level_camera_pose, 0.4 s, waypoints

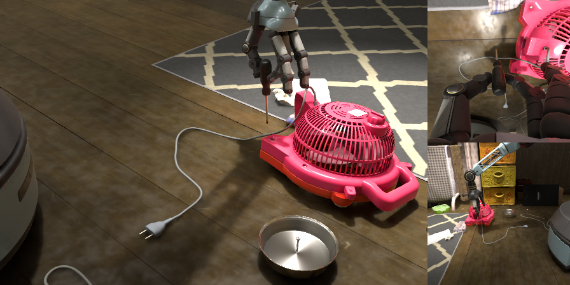R 131 497 1112, -5 99 -11, 68 -5 -73, 19, tips 0 -24 175, 30 94 176, 0 19 177, -30 94 176. Camera 707, 1 53 85, 100 -1 0
R533624528495599489568495427019t500500500i500500500m500500500r500500500

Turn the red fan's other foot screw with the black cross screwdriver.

R533624529503599485600496496004t500514495m500477490
